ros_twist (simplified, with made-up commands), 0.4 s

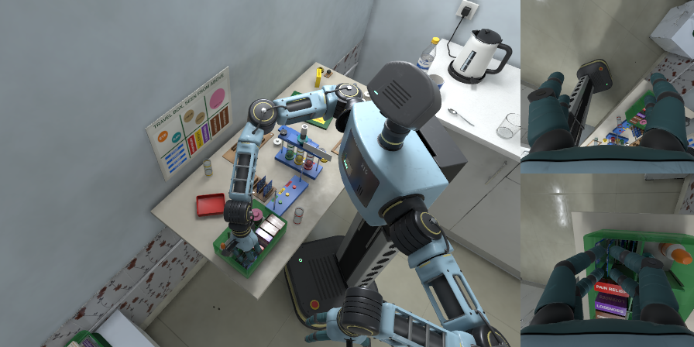R 469 76 80, -6 25 -97, 64 -74 -23, 6, tips 19 -11 131, 19 11 131, -19 10 130, -19 -13 132. L 322 400 319, 0 -1 -100, 94 -34 0, 112, tips 19 66 131, 19 -66 131, -19 -66 131, -19 66 131. Base. Camera 546 508 1190, -15 -55 -82, -97 24 1

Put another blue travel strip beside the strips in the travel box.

right_twist: {linear: {x: 0.000, y: 0.001, z: 0.062}, angular: {x: 0.00, y: 0.00, z: 0.00}}
right_gripper: {position: 0.008}
right_thumb: {thumb_x: 0.000, thumb_y: 0.000, thumb_z: 0.000}
right_index: {index_x: 0.000, index_y: 0.003, index_z: 0.000}
right_middle: {middle_x: 0.000, middle_y: 0.003, middle_z: 0.002}
right_ring: {ring_x: 0.000, ring_y: 0.000, ring_z: 0.000}
left_twist: {linear: {x: 0.000, y: 0.000, z: 0.000}, angular: {x: 0.00, y: 0.00, z: 0.00}}
left_gripper: {position: 0.112}
left_thumb: {thumb_x: 0.000, thumb_y: 0.000, thumb_z: 0.000}
left_index: {index_x: 0.000, index_y: 0.000, index_z: 0.000}
left_middle: {middle_x: 0.000, middle_y: 0.000, middle_z: 0.000}
left_ring: {ring_x: 0.000, ring_y: 0.000, ring_z: 0.000}
cmd_vel: {linear: {x: 0.000, y: 0.000}, angular: {z: 0.000}}
